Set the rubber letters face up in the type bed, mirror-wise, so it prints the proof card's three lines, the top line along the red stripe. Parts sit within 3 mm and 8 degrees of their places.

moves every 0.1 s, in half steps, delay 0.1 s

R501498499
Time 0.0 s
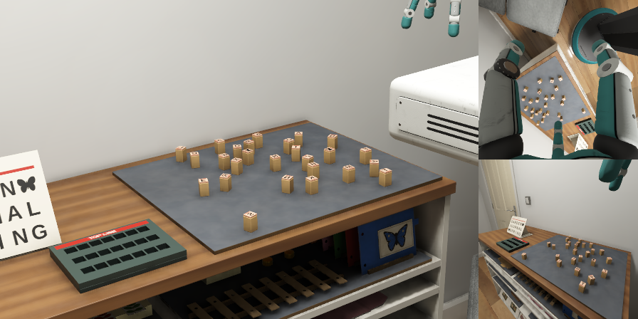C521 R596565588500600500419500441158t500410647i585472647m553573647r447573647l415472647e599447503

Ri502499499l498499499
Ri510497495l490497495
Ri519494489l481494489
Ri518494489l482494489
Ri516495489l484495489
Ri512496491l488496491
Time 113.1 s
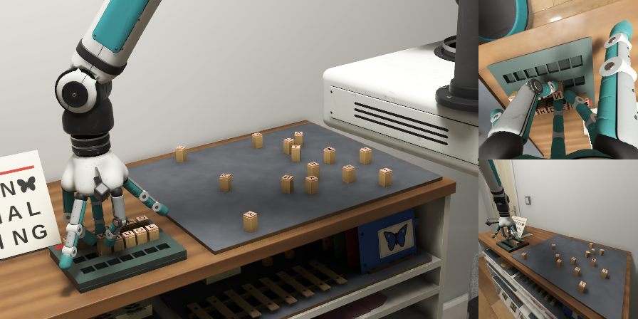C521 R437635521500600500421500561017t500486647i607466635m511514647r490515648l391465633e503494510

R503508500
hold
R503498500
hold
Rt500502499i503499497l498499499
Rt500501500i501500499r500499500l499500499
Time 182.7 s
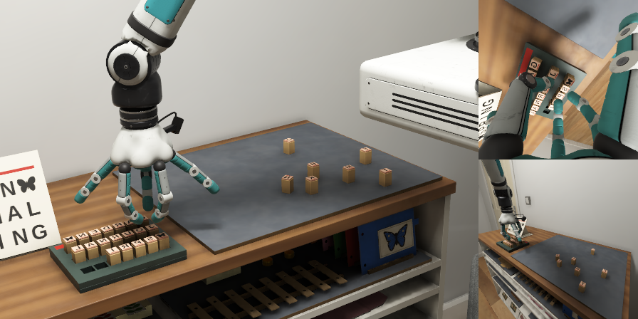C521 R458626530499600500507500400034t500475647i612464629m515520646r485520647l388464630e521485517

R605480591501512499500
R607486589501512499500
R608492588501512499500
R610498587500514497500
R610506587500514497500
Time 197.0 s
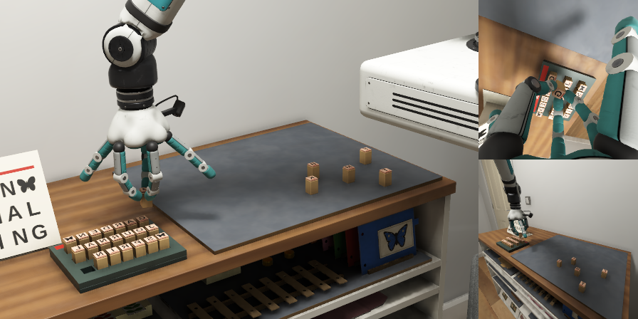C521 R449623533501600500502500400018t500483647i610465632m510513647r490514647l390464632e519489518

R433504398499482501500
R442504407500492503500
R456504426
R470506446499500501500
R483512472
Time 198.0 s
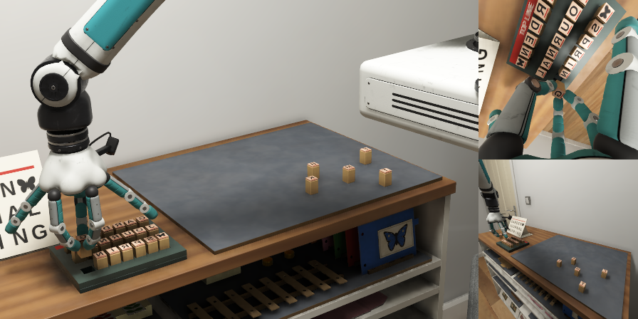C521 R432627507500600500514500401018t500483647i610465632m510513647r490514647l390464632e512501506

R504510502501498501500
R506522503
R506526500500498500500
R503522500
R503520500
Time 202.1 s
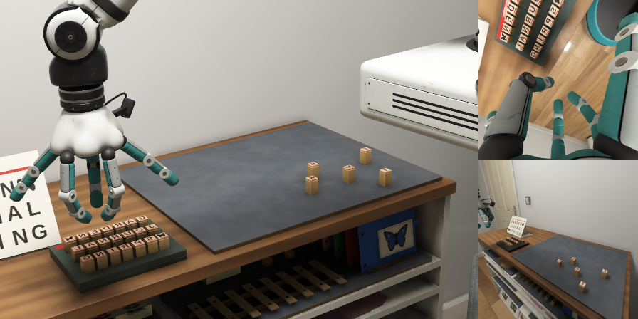C521 R443607490500600500515500401034t500475647i612464629m515520647r485520647l387463629e523481498

done
